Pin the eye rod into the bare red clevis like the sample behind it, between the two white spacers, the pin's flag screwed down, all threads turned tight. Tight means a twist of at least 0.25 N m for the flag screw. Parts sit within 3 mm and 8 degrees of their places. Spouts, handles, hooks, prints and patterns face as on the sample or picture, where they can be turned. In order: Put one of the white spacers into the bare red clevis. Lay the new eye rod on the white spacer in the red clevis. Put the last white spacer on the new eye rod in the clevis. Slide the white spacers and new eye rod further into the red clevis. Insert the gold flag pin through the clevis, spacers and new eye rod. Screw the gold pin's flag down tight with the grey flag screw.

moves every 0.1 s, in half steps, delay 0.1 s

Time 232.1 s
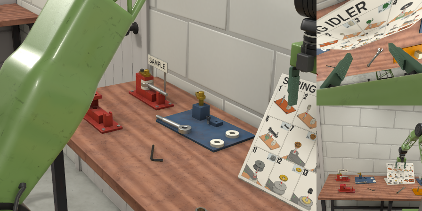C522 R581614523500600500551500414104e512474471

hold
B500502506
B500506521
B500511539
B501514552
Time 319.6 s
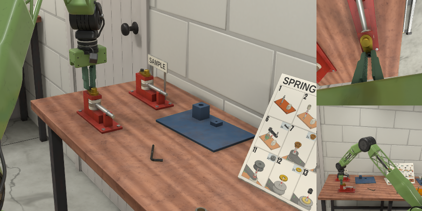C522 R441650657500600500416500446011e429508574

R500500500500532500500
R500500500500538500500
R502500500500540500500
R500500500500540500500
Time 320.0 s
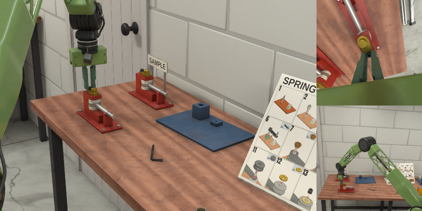C522 R441650657500600500406500467011e430508574

R500500500500540500500
R500500500500530500500
R500500500500514500500
hold
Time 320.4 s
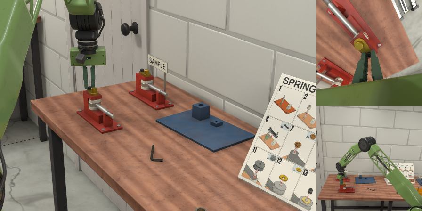C522 R441650657500600500400500492010e430508574

hold
R500500500500498500510
R500500500500498500507
hold
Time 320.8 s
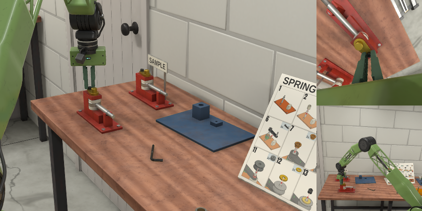C522 R441650657500600500400500493012e430508574

hold
R500500500500494500500
R500500500500468500500
R500500502500438500500
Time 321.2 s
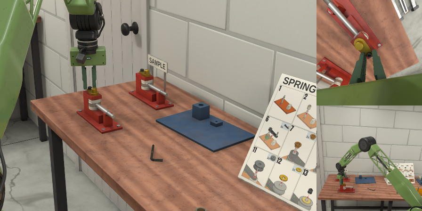C522 R441650657500600500401500487017e430508574

R500498502500424500500
R500498500500426500500
R500498500500454500500
R500500500
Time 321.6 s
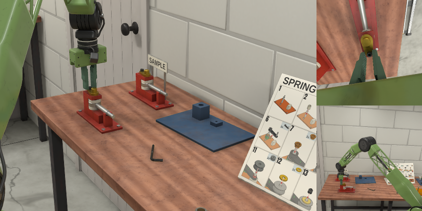C522 R441650657500600500421500439017e430508574

hold
hold
R500500500500500500483
hold
hold
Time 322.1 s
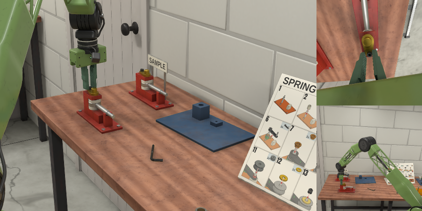C522 R441650657500600500422500437015e430508574

hold
hold
hold
R502500500500512500500
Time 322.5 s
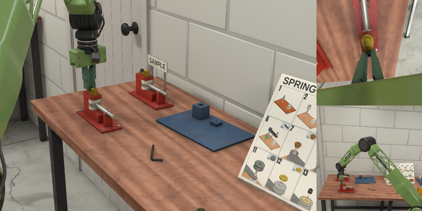C522 R441650657500600500422500437012e429508574

R502500500500530500500
R502500500502544500500
R500500502502550500500
R500500502500550500500
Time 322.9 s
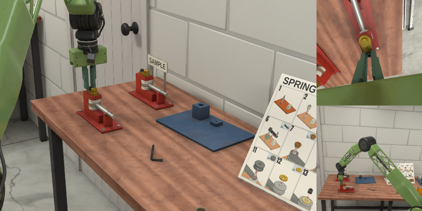C522 R441650657500600500410500457012e430508573

R502500500500550500500
R502500500500538498500
hold
R500500500500504500500
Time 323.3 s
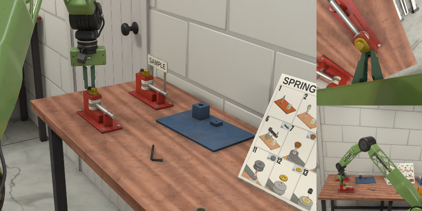C522 R441650657500600500401500487010e429508574

hold
hold
R500500500500498500510
R500500500500498500507
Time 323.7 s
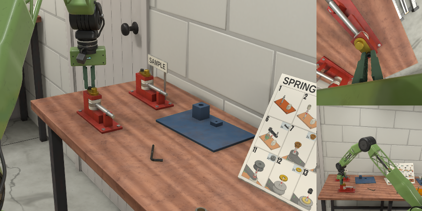C522 R441650657500600500401500488011e430508573

hold
hold
R500490500
R500476500
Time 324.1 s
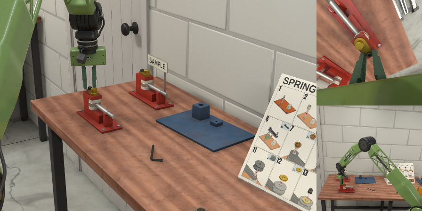C522 R441650657500600500401500488017e430508573

R500460500
R500450500
R500446500
R500446500
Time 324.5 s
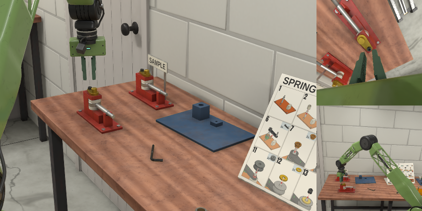C522 R441640657500600500401500487017e429503570

R500456500
R500466500
R500478500
hold
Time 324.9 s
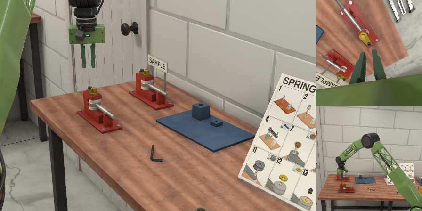C522 R441631657500600501401500487017e428499566

hold
hold
hold
hold
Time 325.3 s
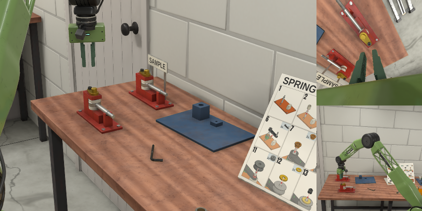C522 R441631657500600500401500487017e428498566

hold
hold
hold
hold
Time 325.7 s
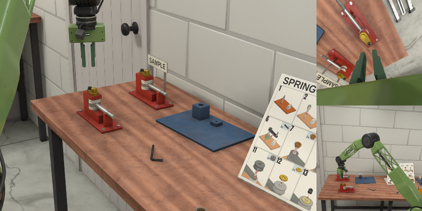C522 R441631657500600500401500487017e428498566

hold
hold
hold
hold
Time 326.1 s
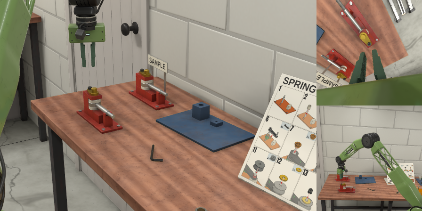C522 R441631657500600500401500487017e428498566

done
